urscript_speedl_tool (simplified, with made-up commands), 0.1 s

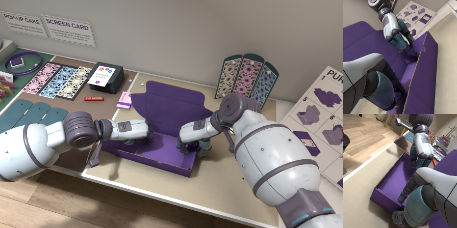R 95 703 410, 7 100 0, -97 7 23, 10, tips 22 37 152, 23 81 154, 9 54 86. L -67 723 471, 32 90 30, -89 39 -22, 0, tips 15 -52 151, 26 -65 155, 9 -56 78. Base. Camera 745, 2 77 63, 100 -3 0

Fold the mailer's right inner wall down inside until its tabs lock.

right: speedl(in_tool([0.003, 0.005, -0.004, 0.00, 0.00, 0.00]), a=5)
right: rq_move(255)
right: set_thumb([0.000, 0.009, -0.001])
right: set_index([0.000, 0.000, 0.000])
right: set_middle([0.000, 0.000, 0.000])
left: speedl(in_tool([0.000, 0.000, 0.000, 0.00, 0.00, 0.00]), a=5)
left: rq_move(255)
left: set_thumb([0.000, 0.000, 0.000])
left: set_index([0.000, 0.000, 0.000])
left: set_middle([0.000, 0.000, 0.000])
set_base([0.000, 0.000, 0.00])
